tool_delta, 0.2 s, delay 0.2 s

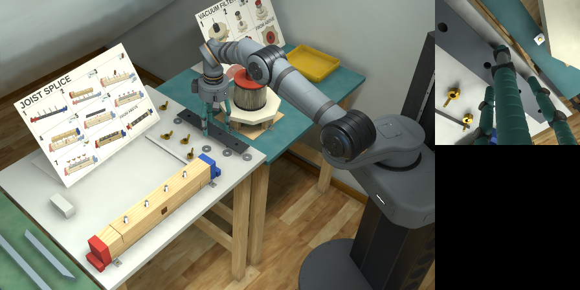R -21 1081 1237, -1 100 0, 67 1 74, 71. Base. Camera 1107, -1 69 73, 100 1 0

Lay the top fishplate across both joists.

R494471465500500514488 B500500500
